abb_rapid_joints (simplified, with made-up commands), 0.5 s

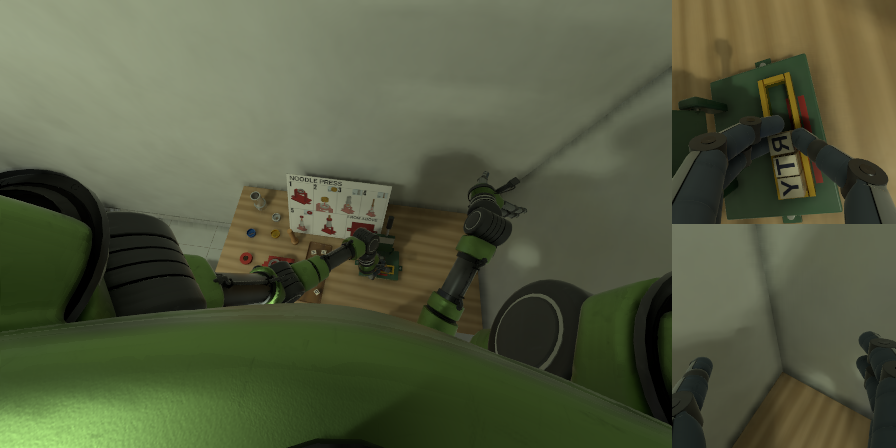R joints 20 -14 127 12 -44 97, 510 -437 1188, 51 -72 -47, -82 -57 0, 126, tips 0 -75 146, 12 74 147, -12 74 147. L joints -46 7 61 30 -83 10, 311 -144 825, 12 -48 -87, -92 27 -27, 11, tips 0 15 145, 12 -9 144, -12 -17 147. Torso joints 829. Base. Head 9 68. Camera 89 7 1809, 37 6 -93, 15 -99 0
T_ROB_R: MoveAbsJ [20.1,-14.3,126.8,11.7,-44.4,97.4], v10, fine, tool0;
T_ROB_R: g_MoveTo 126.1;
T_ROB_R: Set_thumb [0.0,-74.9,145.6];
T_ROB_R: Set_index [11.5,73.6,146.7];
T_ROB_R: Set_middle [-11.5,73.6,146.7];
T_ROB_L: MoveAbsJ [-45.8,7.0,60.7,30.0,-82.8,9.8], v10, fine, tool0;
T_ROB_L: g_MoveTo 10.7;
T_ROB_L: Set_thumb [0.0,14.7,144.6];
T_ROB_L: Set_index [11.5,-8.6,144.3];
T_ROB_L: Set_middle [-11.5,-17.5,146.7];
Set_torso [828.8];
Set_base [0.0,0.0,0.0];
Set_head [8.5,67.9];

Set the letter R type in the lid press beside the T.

T_ROB_R: MoveAbsJ [20.1,-14.2,126.7,11.6,-44.4,97.4], v10, fine, tool0;
T_ROB_L: MoveAbsJ [-45.7,7.2,59.5,29.9,-82.0,9.2], v10, fine, tool0;
T_ROB_L: g_MoveTo 0.0;
T_ROB_L: Set_thumb [0.0,11.5,143.4];
T_ROB_L: Set_index [11.5,-9.3,144.4];
T_ROB_L: Set_middle [-11.5,-11.6,144.7];
